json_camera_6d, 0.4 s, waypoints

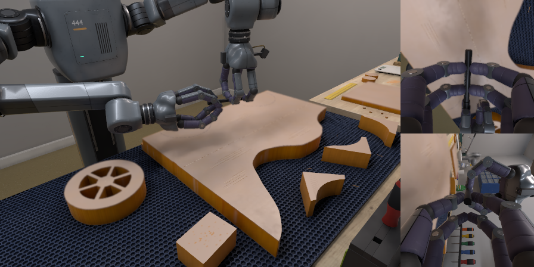R 42 -83 751, 96 -15 22, -3 -88 -48, 8, tips 22 -12 176, 22 15 175, -22 7 175, -22 -6 175. L 114 -98 791, 4 88 48, 27 45 -85, 4, tips 22 12 155, 22 -11 155, -22 -11 155, -22 12 155. Camera 456, -3 -88 -48
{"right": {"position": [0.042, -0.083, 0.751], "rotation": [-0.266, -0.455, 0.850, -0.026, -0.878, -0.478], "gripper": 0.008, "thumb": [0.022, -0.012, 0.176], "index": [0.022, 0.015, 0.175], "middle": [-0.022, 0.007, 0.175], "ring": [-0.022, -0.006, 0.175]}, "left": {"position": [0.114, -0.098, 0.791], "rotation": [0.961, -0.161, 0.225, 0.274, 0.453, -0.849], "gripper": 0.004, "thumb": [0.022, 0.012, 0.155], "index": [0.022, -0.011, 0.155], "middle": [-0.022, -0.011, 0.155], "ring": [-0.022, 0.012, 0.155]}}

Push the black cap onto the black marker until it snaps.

{"right": {"position": [0.035, -0.083, 0.748], "rotation": [-0.268, -0.454, 0.850, -0.026, -0.878, -0.477], "gripper": 0.000, "thumb": [0.022, 0.002, 0.170], "index": [0.022, -0.006, 0.166], "middle": [-0.022, -0.012, 0.166], "ring": [-0.022, 0.013, 0.165]}, "left": {"position": [0.108, -0.098, 0.790], "rotation": [0.961, -0.161, 0.225, 0.275, 0.453, -0.848], "gripper": 0.014, "thumb": [0.022, 0.019, 0.154], "index": [0.022, -0.018, 0.155], "middle": [-0.022, -0.019, 0.155], "ring": [-0.022, 0.019, 0.155]}}
